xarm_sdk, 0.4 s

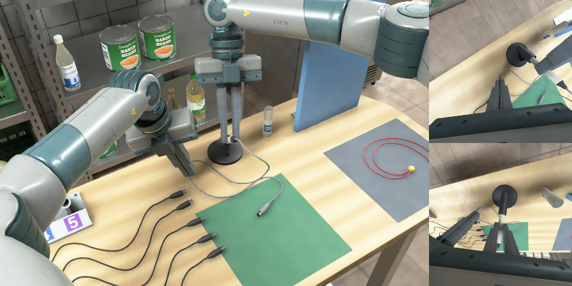R 695 -102 97, -38 19 -90, -36 -93 -5, 13. L 707 -3 37, 0 -33 -95, -44 -85 29, 1. Camera 134 241 718, 63 -34 -70, -50 -87 -3
right.set_servo_cartesian([695.4, -101.8, 97.2, -176.7, 25.0, -19.5])
right.set_gripper_position(89)
left.set_servo_cartesian([707.3, -2.7, 37.3, 162.9, -8.3, -24.8])
left.set_gripper_position(6)

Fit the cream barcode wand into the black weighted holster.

right.set_servo_cartesian([706.9, -104.9, 85.2, -177.0, 24.0, -19.6])
right.set_gripper_position(0)
left.set_servo_cartesian([707.3, -3.0, 37.4, 162.9, -8.3, -24.8])
left.set_gripper_position(0)
